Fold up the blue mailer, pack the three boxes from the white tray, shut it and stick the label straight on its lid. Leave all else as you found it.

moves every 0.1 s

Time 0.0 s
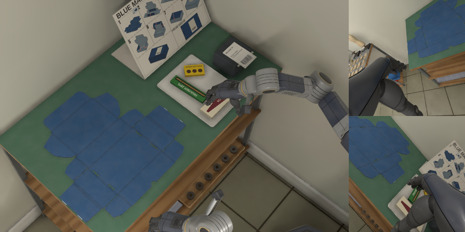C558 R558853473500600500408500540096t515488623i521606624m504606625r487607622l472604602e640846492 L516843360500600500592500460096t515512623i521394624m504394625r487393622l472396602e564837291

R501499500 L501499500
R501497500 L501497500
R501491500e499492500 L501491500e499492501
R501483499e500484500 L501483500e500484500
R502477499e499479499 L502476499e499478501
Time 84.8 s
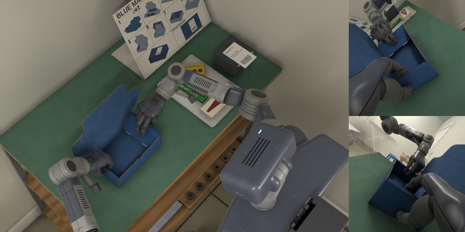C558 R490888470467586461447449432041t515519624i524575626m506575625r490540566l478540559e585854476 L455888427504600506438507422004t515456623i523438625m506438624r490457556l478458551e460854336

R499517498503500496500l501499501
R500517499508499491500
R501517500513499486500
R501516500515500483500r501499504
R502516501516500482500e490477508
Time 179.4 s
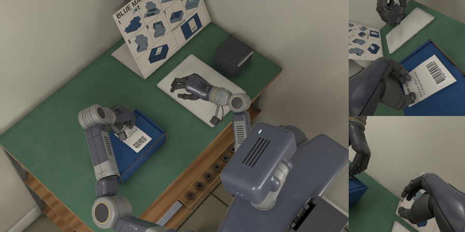C558 R518864496436571531436429531021t515529625i524564625m506565626r490540566l479539560e578892414 L472878464499600500435500424028t515475624i521432625m504432625r488430622l473428609e470844374

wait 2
Lt500498500
hold
L500504499t500499500i500499500
L500497499
L504492495
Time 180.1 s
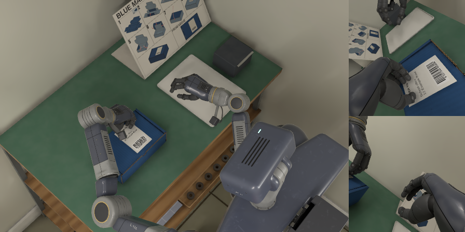C558 R518865496437571531436430531021t515529625i524564625m506565626r490540566l479539560e579892414 L472877464500600500435499424028t515474624i521432625m504432625r488430622l473428609e470844374

L511490490
R502498498 L515494486t500502500i500499500m500499500e494506487
L516501485
L513508488
L506513494
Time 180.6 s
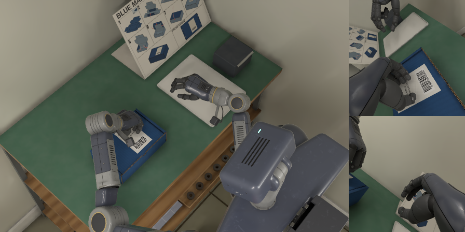C558 R518864496436571531436429531021t515529625i524564625m506565626r490540566l479539560e579892414 L479877458500600500435500424030t515476624i521431625m504431625r488430622l473428609e468848368

L501512498
Li500500501
L500503499
L500496499t500500501m500500501
L504492496
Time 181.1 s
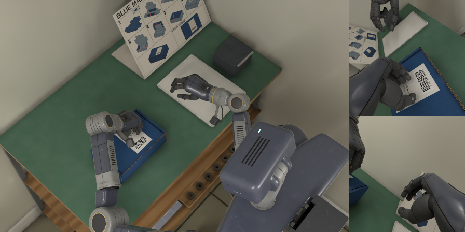C558 R518864496437571531436430531021t515529625i524564625m506565626r490540566l479539560e579892414 L479877458500600500435500424031t515476624i521431626m504431625r488430622l473428609e468849368

L511490490
L516495486
L518501485
L514507488
L506513494
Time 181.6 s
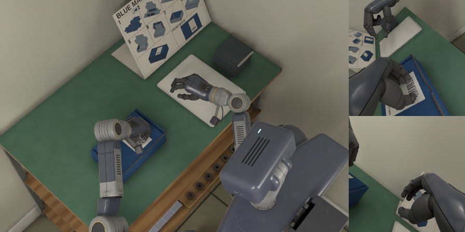C558 R518864496436571531436429531021t515529625i524564625m506565626r490540566l479539560e579892414 L486877452500600500435500424030t515476625i521431626m504431626r488430622l473428609e468854363

L501512499
hold
L500507499
Lm500499500
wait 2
L500497499i500500499
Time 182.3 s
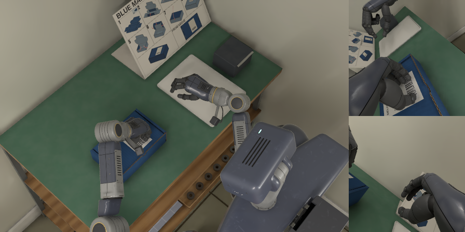C558 R518864496436571531436429531021t515529625i524564625m506565626r490540566l479539560e579892414 L486878452500600501435500424031t515476625i521431626m504431625r488430622l473428609e469854362

L499485497500499499500t499499499m501499500
L491471487503493499500t500499500e490493487
L481465473505487499500t500500499
L475471463505485498500t500501500
L473480458505485497500i500500501m499501500
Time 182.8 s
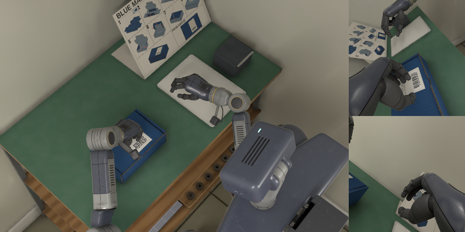C558 R518864496436571531436429531021t515529625i524564625m506565626r490540566l479539560e579892414 L479865442501600506448506415030t515475624i521431625m505430625r488430622l473428609e464854352

L472486455505484497500
L472490455505484498500e502516457
L473492454504484498500e505515458
L473492454504484498500e510515462
L472492454505485498500e513514465
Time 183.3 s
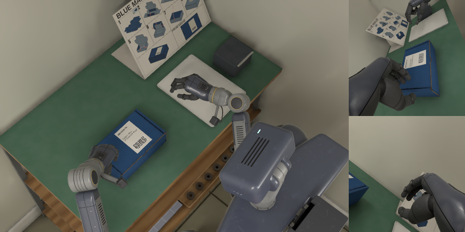C558 R518864496437571531436429531021t515529625i524564625m506565626r490540566l479539560e579892414 L463859418503599516477517404031t515476624i521431626m504431625r488430622l473428609e466863329

L475493458504486498500
L485496474502491499500
L495499491
L501500500
hold
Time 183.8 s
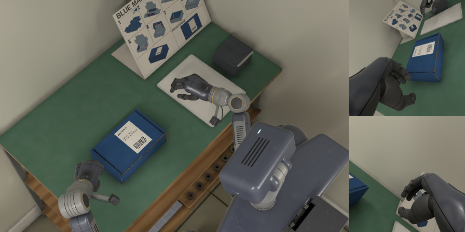C558 R518864496437571531436430531021t515529625i524564625m506565626r490540566l479539560e579892414 L456858407502598521491521403030t515476624i521431626m504431625r488430622l473428609e470867321

hold
hold
hold
hold
hold
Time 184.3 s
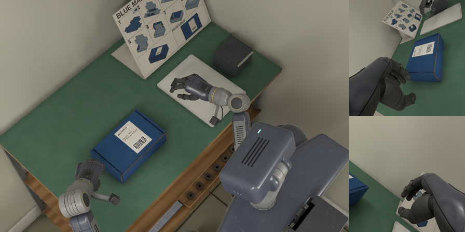C558 R518864496437571531436429531021t515529625i524564625m506565626r490540566l479539560e579892414 L456858407502598521490521403030t515476624i521431626m504431625r488430622l473428609e470867321

hold
hold
hold
hold
hold
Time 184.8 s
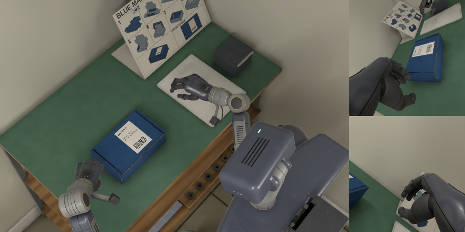C558 R518864496437571531436429531021t515529625i524564625m506565626r490540566l479539560e579892414 L456858407502598521490521403030t515476624i521431626m504431625r488430622l473428609e470867321

done
